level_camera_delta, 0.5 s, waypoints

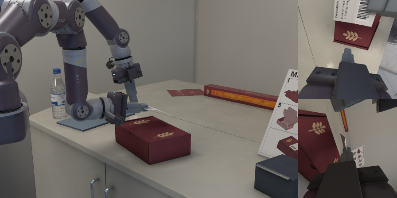R -24 335 1211, 85 13 51, 12 -99 6, 0. L -60 338 1332, 22 98 1, -84 19 -51, 0. Base. Camera 486, 0 25 97, 100 1 0

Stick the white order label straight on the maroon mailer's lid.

R497525498499500502499 L523503488500499500501 B500500500
